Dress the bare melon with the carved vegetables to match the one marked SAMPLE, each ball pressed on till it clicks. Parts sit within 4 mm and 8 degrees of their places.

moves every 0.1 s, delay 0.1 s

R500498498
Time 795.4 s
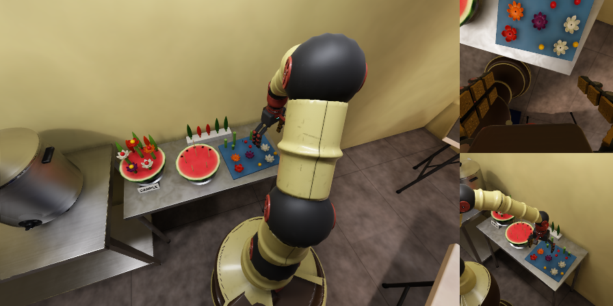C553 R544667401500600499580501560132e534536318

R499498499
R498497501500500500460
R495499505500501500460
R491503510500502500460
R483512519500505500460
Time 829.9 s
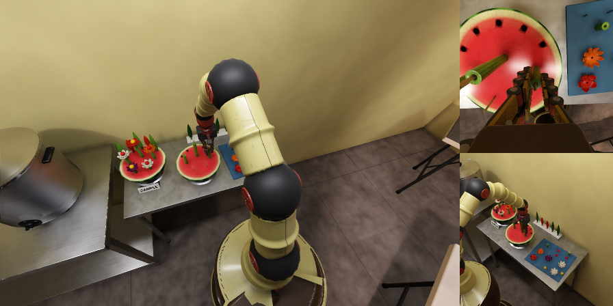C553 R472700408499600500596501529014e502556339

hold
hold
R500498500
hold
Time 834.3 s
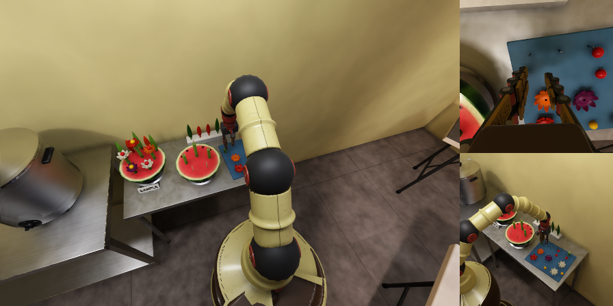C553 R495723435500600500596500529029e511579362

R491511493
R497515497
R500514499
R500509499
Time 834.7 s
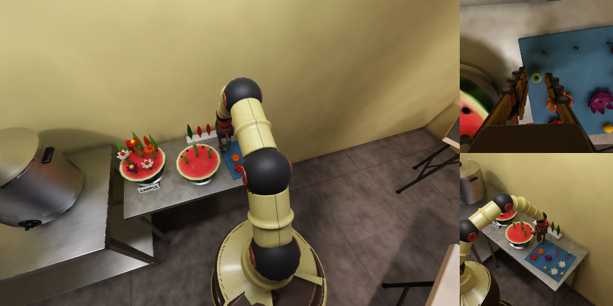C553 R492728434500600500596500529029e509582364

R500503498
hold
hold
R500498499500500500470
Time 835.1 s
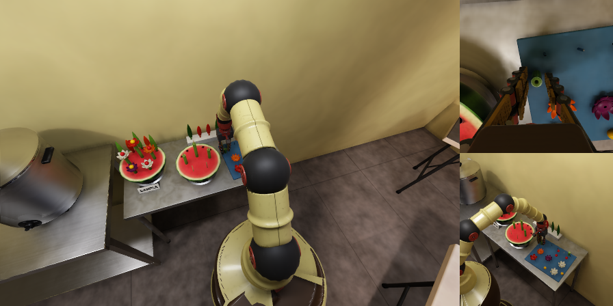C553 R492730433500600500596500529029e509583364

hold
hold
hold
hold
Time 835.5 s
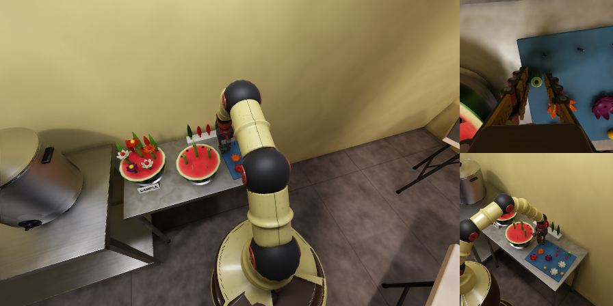C553 R492730433500600500596500529018e509583364

hold
hold
hold
hold
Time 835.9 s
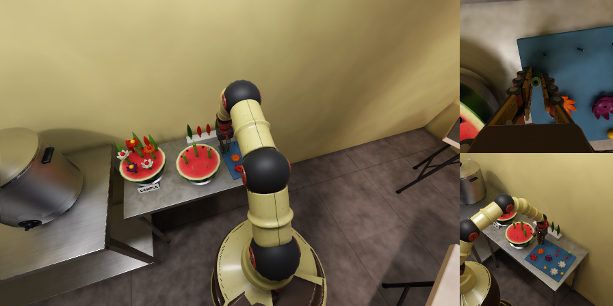C553 R492730433500600500596500529015e509583364

hold
R500496499
R500493499
R500485498
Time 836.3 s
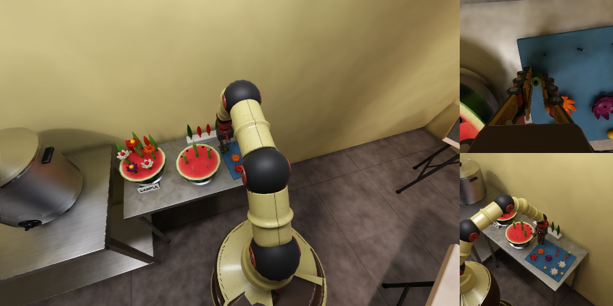C553 R492730433500600500596500529014e509583364

R500476498
R499461498
R497451497
R495446494
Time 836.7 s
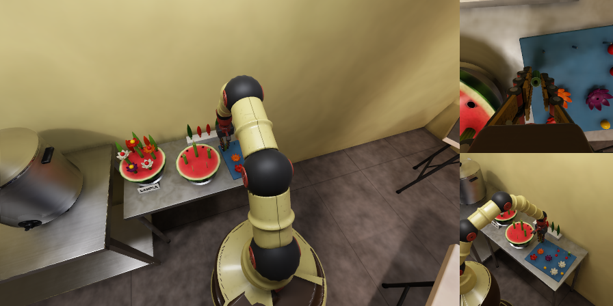C553 R492718433500600501596500529014e510573358

R492447490
R488448486
R484450482
R479456476
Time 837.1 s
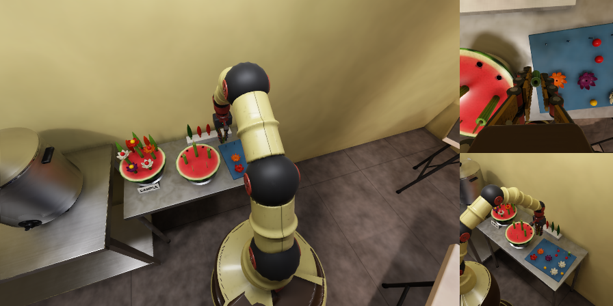C553 R487694428500600501596500529014e510559347

R475462471
R470470466
R467478463
R465487460
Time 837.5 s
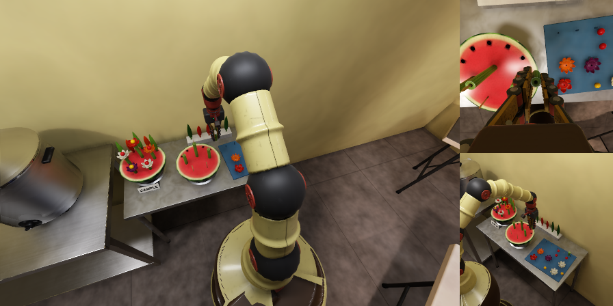C553 R477681417500600501596500529014e506549335

R465494459
R465502459
R465508460
R467514462
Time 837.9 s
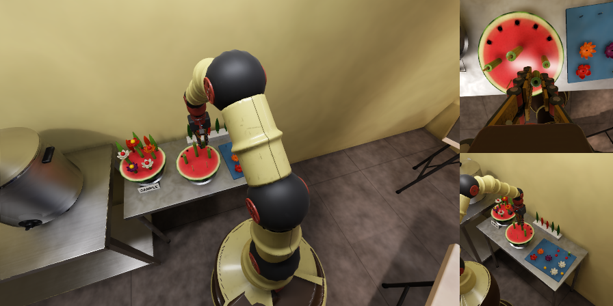C553 R461681398501600501596499529014e500546326

R471517465
R480516476
R489513486
R497508494
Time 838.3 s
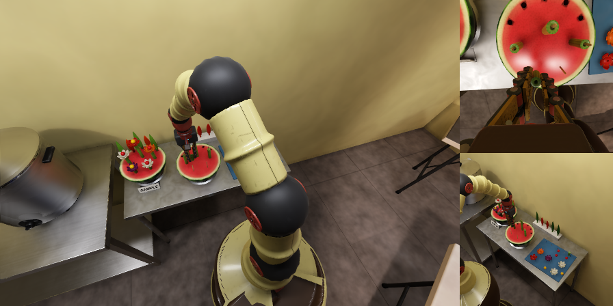C553 R451688388501600500596499529014e496548324

R500504498
hold
hold
hold
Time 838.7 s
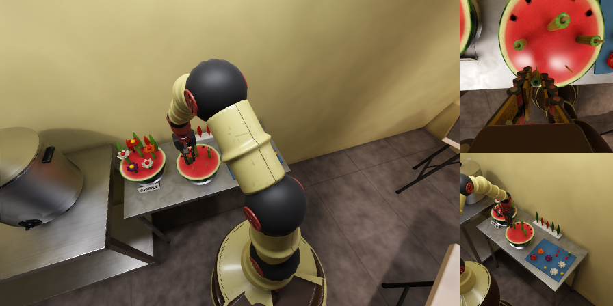C553 R451690387500600500596500529014e495548324

hold
hold
R503499500
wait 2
R501498500
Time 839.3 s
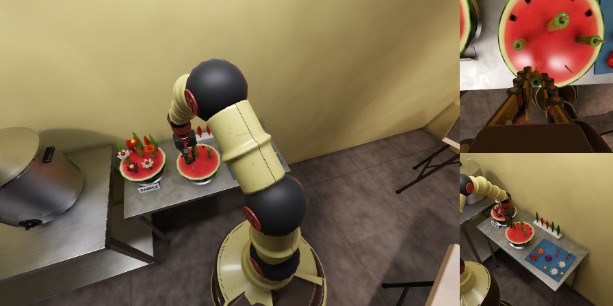C553 R451690387500600500596500529014e495548325

R501498500
R502499499
R503502496
R503505493
R502506494
R502507497
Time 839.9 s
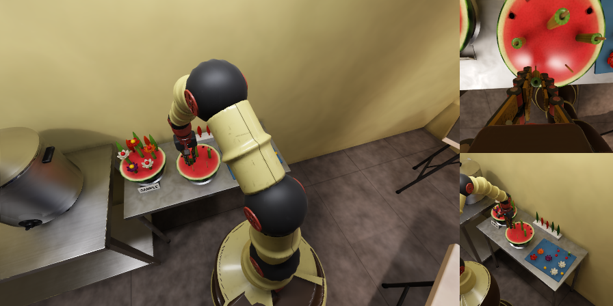C553 R452692386500600500596500529014e495549324

R502509499
R501511500
R501517500
R501522499
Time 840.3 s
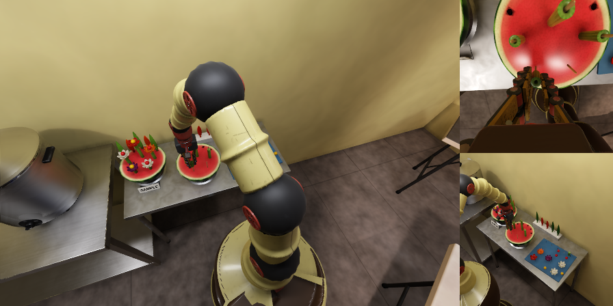C553 R452698386500600500596500529014e493551327

R501523499
R501520499
R502514499
R502509499
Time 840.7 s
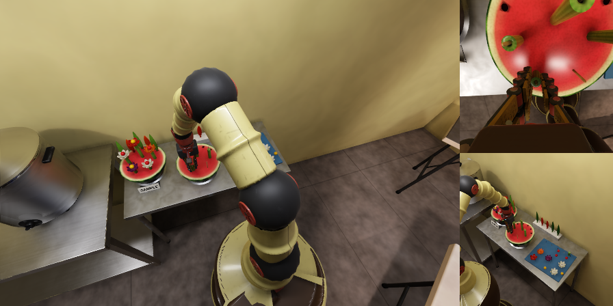C553 R452707385500600500596500529014e490556331

hold
hold
R501499500500500501513
hold
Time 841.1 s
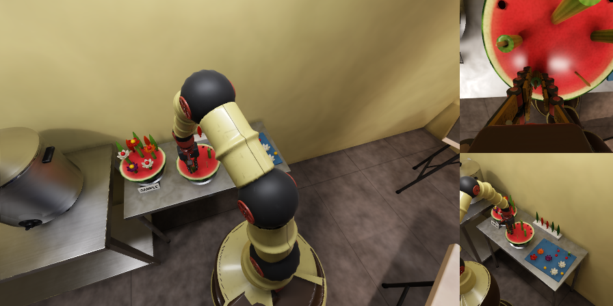C553 R452708386500600500596500529014e490557332

hold
hold
hold
hold
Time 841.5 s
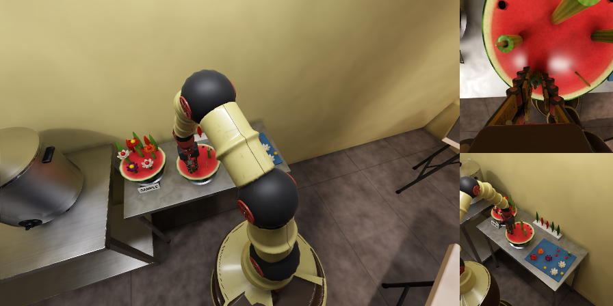C553 R452708386499600500596501529021e490557332

R502498499
hold
hold
hold
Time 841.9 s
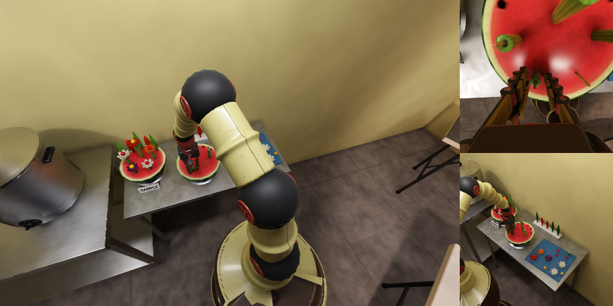C553 R452708385499600500596501529027e490557332

R501497500
R501493500
R501484500
R501474500500500500503
R503462501
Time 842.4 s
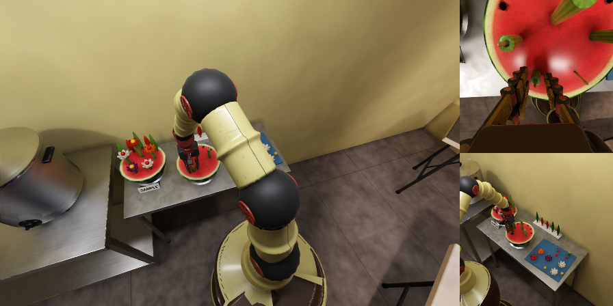C553 R452704385499600500596501529027e492553329

R507453504500499500500
R516456513500497500500
R527466523500494499500
R536478531499493499500
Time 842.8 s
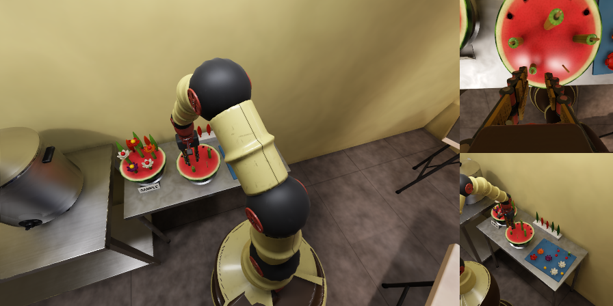C553 R456686390499600501595501532030e500546324

R541488536499492499500
R543497537500492500500
R544501536501492500500
R543504536501493499500
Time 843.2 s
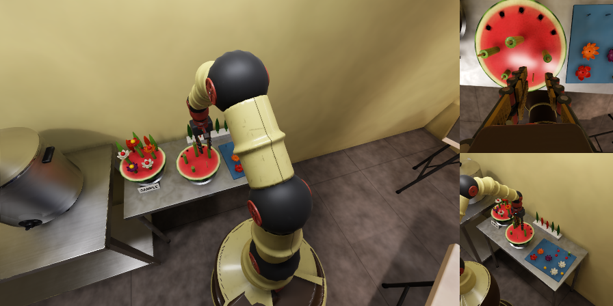C553 R475683406499600500590501545030e507547330

R542507535501493499500
R542510535501492499500
R542512535501492499500
R541513535501492499500
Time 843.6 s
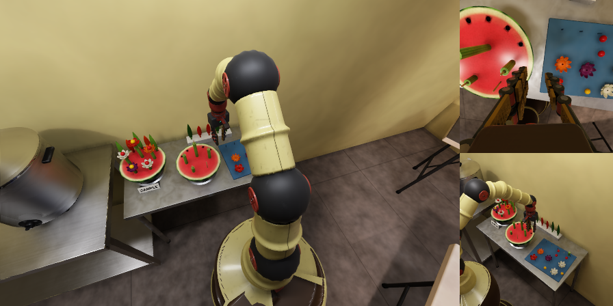C553 R491686420499600500585501553030e513553341

R541514534501492499500
R541516534501492499500
R540517533501493499500
R539518533501493499500
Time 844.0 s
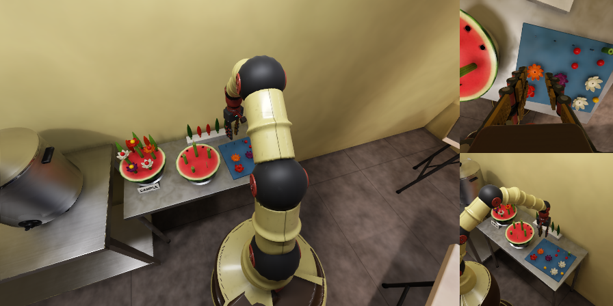C553 R508693435499600499578501563030e520563353

R539519533501492499500
R538521532501492499500
R538522532502492499500
R537524532502492500500
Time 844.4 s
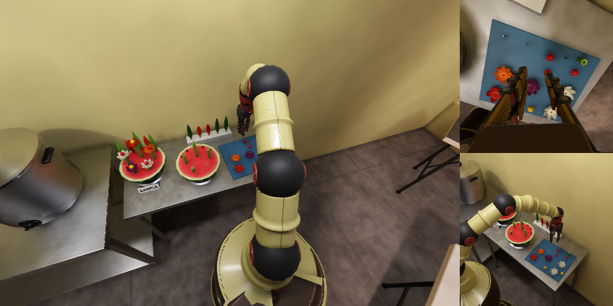C553 R524702449499600499570501571030e528575364

R536525531501493500500
R534528529501494499500
R531529526502495499500
R521525518502497499500
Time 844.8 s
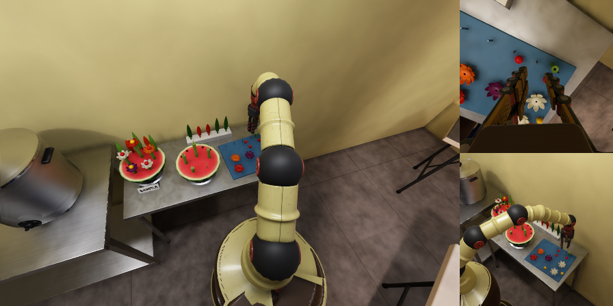C553 R539714462499600499563501578030e535593373

R512518509
R504509503
R500503499
hold
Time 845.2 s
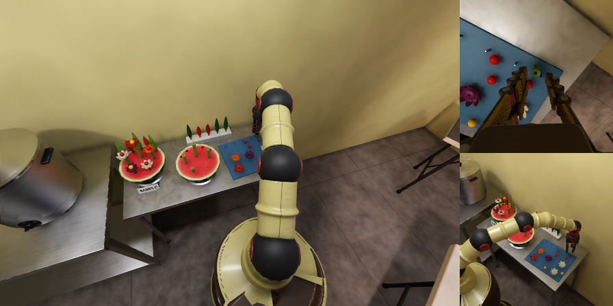C553 R544721466500600500562500579030e537598375

hold
hold
R500499499
hold
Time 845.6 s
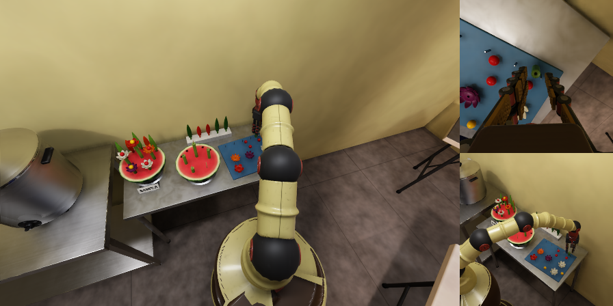C553 R544722466500600500562500579030e537598375

R499498498
hold
hold
R499498498
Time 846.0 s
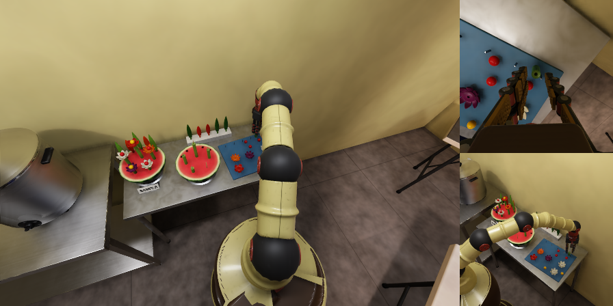C553 R544722466500600500562500579030e537598375

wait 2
R500502499
R499507499
R499511499
R499511499
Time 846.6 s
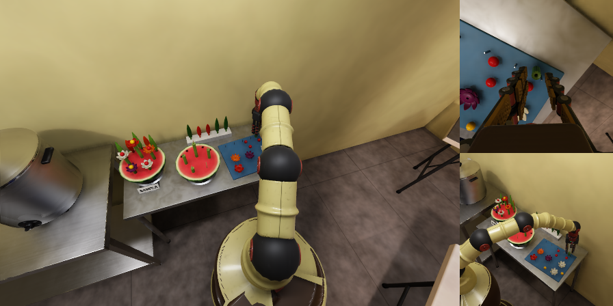C553 R543724466500600500562500579030e537601376

R500509499
R500506498
hold
R500499498
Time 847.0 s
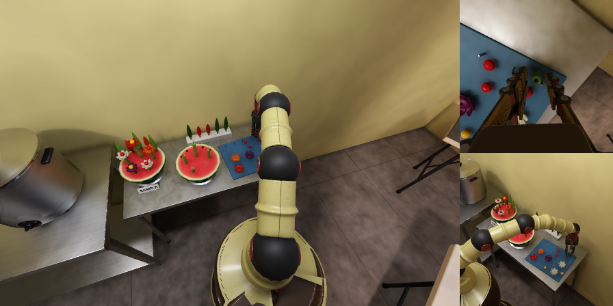C553 R543729466500600500562500579030e537603377

hold
R500498499500500500469
R500498499
hold
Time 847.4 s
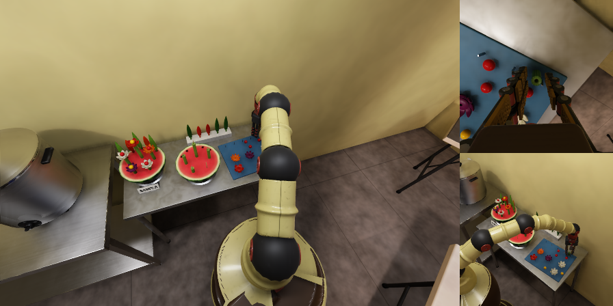C553 R543729467500600500562500579030e537603377

hold
hold
hold
hold
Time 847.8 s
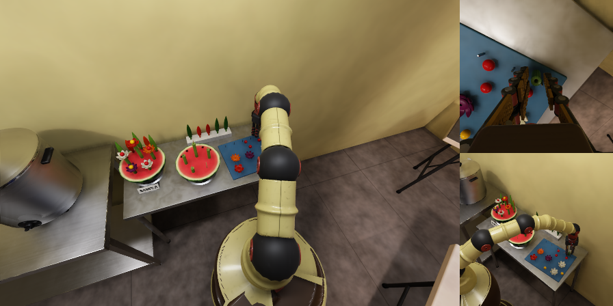C553 R543729467500600500562500579018e537603377

hold
hold
hold
hold
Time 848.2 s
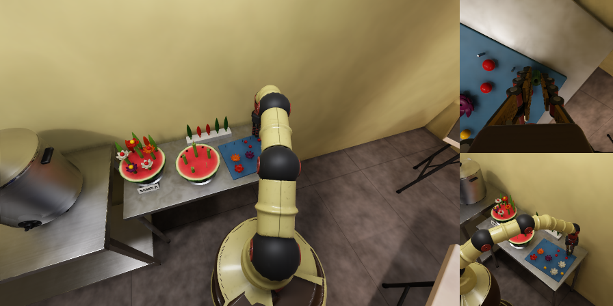C553 R543729467500600500562500579015e537603377

hold
hold
hold
R500497498
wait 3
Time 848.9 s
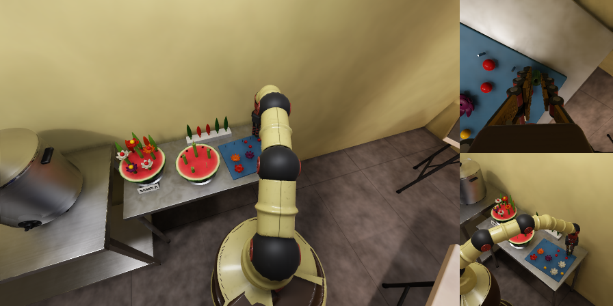C553 R543728466500600500562500579014e537603377

R499496498
R499493498
R500485498
R499476497
R494465493500501500500
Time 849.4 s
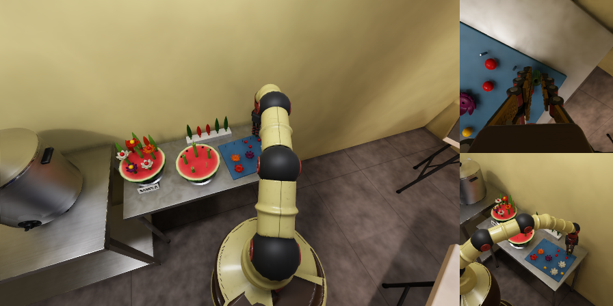C553 R543725466500600500562500579014e537599375

R487460486500503500500
R478460478500505500500
R472463471499507500500
R468467468499509500500
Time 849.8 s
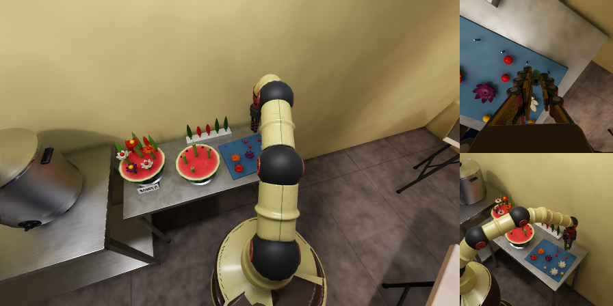C553 R535708458500600501567499574014e532582368

R466471466499509501500
R465474465499508501500
R465476464498508501500
R464478463498509500500
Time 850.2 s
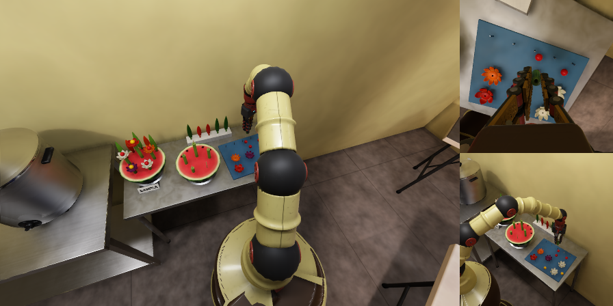C553 R522698446500600501575499566014e525567357

R463480462499509500500
R463481463499508501500
R463482462499508501500
R463484462499509501500
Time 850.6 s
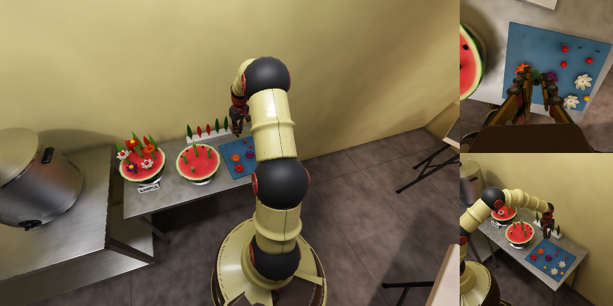C553 R507690431500600501582500557014e518556345

R462486462499509500500
R461488461499508500500
R461490461499508501500
R461492461499508501500
